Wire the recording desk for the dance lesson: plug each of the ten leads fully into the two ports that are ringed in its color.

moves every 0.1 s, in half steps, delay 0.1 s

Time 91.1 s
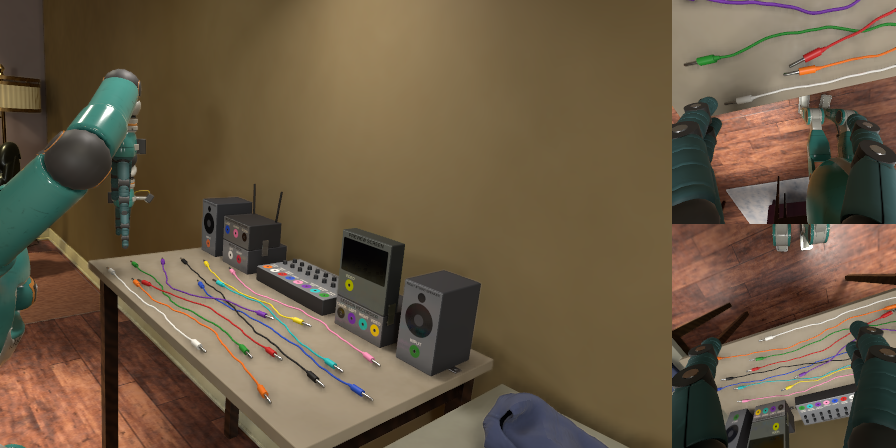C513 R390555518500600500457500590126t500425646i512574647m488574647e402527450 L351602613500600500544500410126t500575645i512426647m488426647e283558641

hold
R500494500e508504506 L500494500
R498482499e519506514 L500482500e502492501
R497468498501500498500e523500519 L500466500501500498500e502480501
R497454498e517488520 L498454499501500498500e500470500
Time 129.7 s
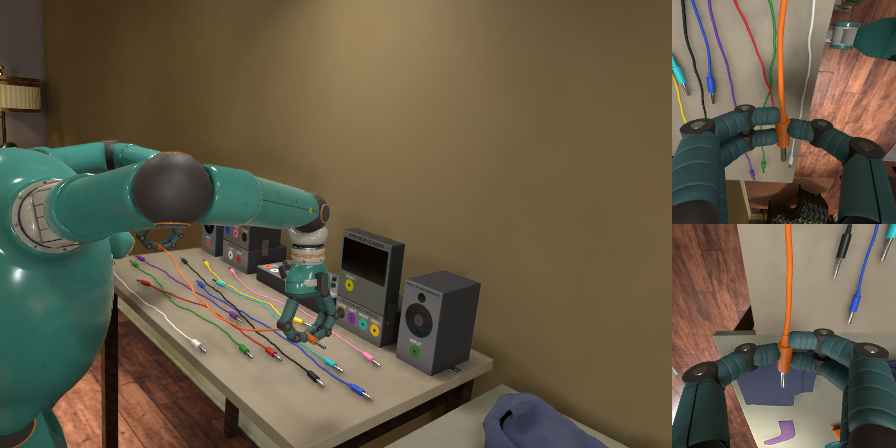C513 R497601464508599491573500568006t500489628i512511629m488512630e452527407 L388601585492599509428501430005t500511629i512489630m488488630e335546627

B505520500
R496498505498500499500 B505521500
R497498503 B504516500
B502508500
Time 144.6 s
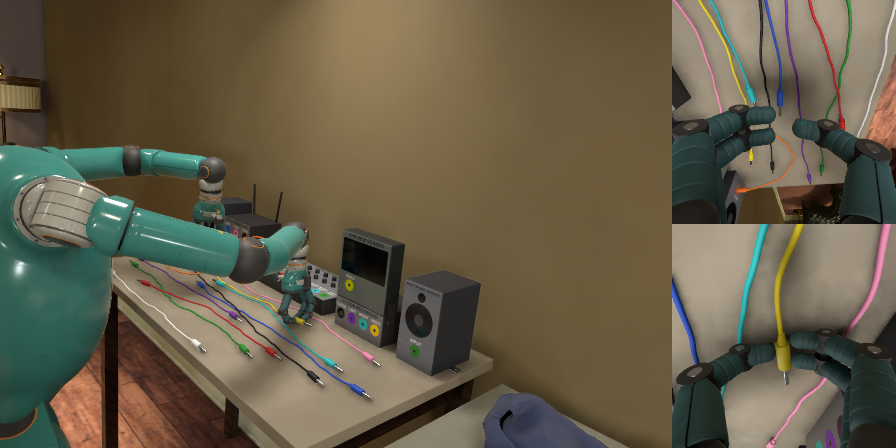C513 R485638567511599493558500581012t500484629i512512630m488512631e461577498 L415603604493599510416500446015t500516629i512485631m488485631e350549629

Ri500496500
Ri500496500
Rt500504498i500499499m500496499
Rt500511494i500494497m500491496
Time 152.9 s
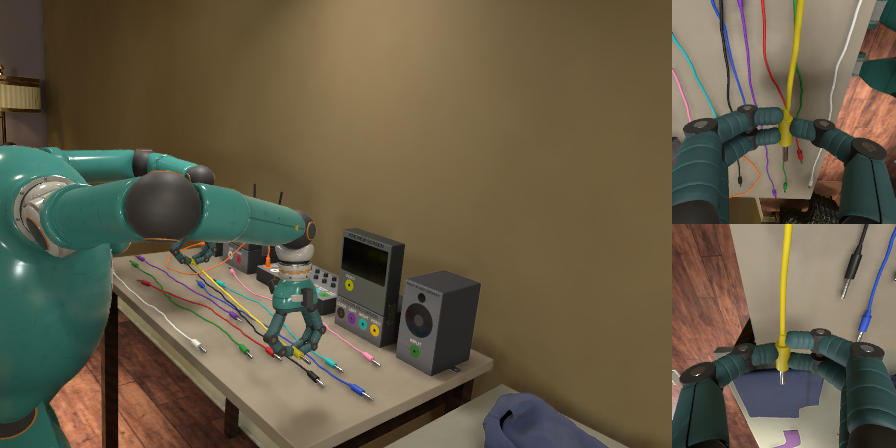C513 R491612468508599491575500566006t500487629i512509630m488510630e448535412 L412605574493599510424501435005t500513630i512491630m488490632e363549621

R503558500 L470542464t500482487
R503556500 L484560481t500485490i500509495m500514492
R501554498 L492574493t500486490i500508495m500513492
R501550498 L496578499
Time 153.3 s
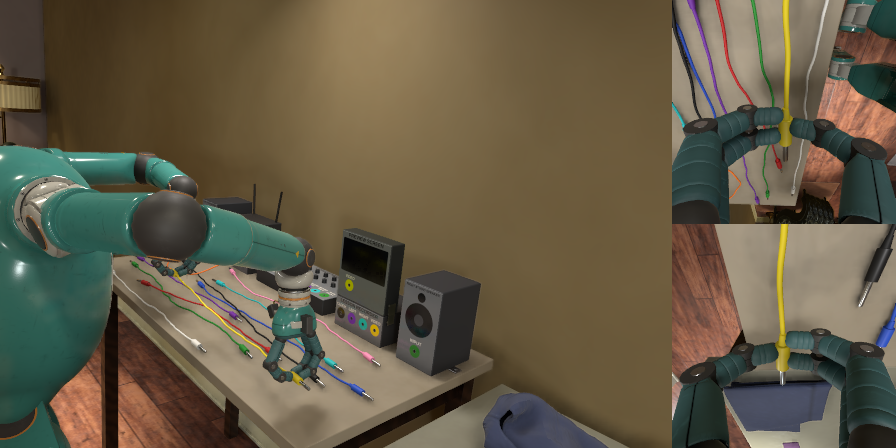C513 R492625468508599491575500566006t500487629i512509630m488510630e450541413 L405614565492599510426501433005t500513630i512491630m488490632e365553619

R500542500 L497574500t500486491
R500534500 L497566500t500485489i500509494m500514491
R501526498 L499552502t500483488i500511493m500516490
R500520500 L499536502
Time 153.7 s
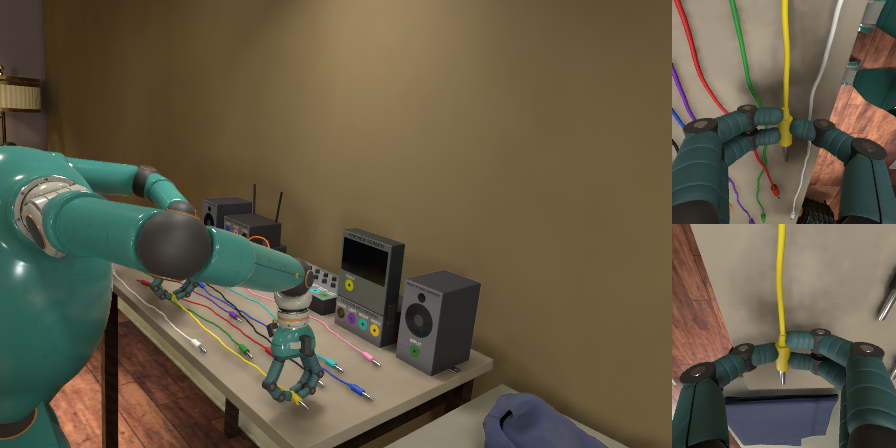C513 R492634467508599491575500566006t500487629i512509630m488510630e452548413 L405630565491599510426500433005t500513630i512491630m488490632e364563619

R500514500 L500524500
R500508500 L500512500
L500506500
hold
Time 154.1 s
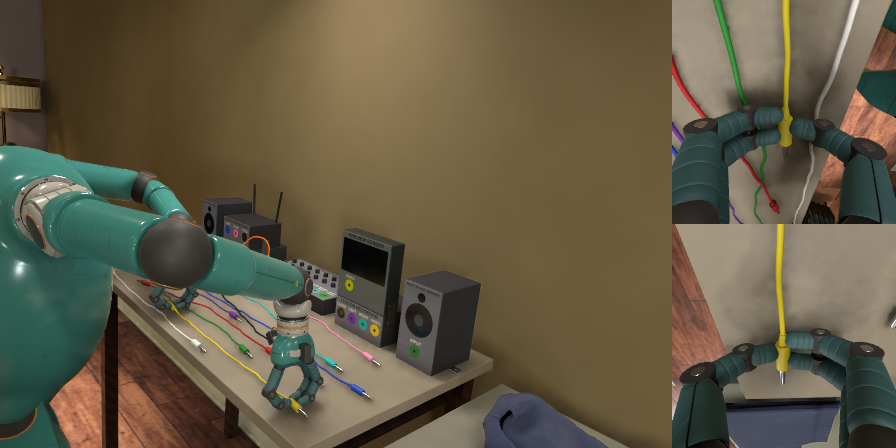C513 R492637467508599491575500566006t500487629i512509630m488510630e452550413 L405635566492599510426500433005t500513630i512491630m488490632e364566618

hold
hold
Lt500488492i500508496m500512494
Rt500511493i500491495m500490494 Lt500496498i500502499m500504498
Rt500502498i500501498m500500498 Lt500501500i500499500m500499500
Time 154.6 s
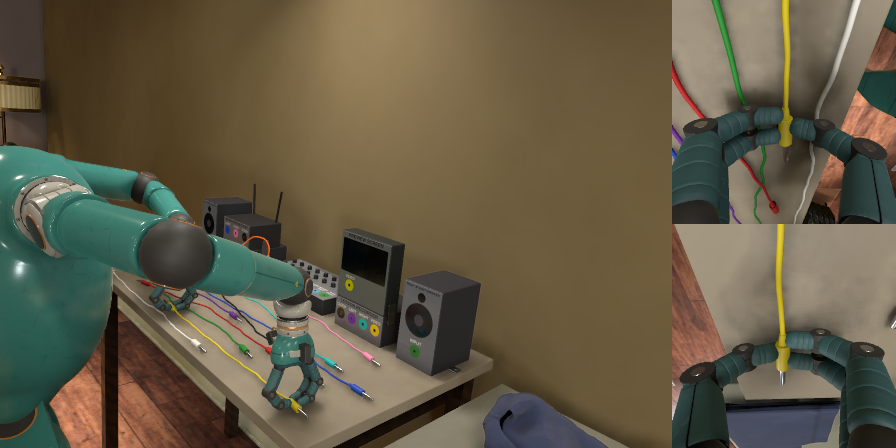C513 R492637467508599491575500566006t500487629i512509630m488510630e452550413 L405636566492599510426500433005t500513630i512491630m488490632e364566618

Rt500496501i500507500m500506500 Lt500502500i500498500m500498500
Rt500495501i500508500m500507500 Lt500504500i500496500m500496500
Rt500495501i500508501m500506500 Lt500505500i500495500m500495500
Rt500497501i500504501 Lt500503499i500494500m500494499
